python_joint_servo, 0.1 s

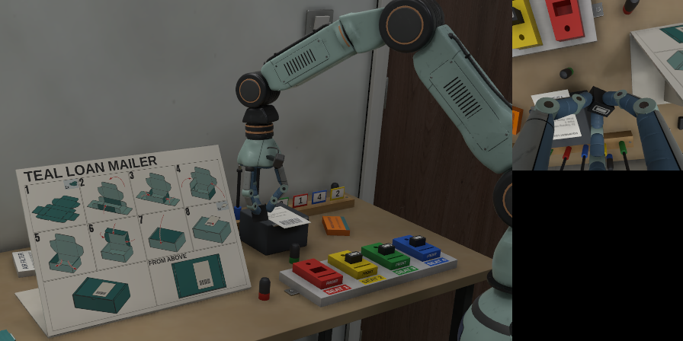R joints -4 26 88 2 62 -23, 493 44 132, -11 4 -99, 90 43 -9, 18, tips 0 -16 145, 15 8 146, -16 8 146. Torso joints 205. Base. Camera -263 1409 702, 47 -83 -30, -86 -51 5
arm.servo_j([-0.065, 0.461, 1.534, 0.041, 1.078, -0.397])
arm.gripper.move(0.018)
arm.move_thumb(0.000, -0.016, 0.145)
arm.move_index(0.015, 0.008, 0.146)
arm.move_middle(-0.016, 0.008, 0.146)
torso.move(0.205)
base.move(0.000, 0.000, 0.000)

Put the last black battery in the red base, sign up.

arm.servo_j([-0.079, 0.431, 1.586, 0.026, 1.064, -0.111])
arm.gripper.move(0.003)
arm.move_thumb(0.000, -0.007, 0.141)
arm.move_index(-0.002, 0.001, 0.136)
arm.move_middle(-0.001, 0.002, 0.138)
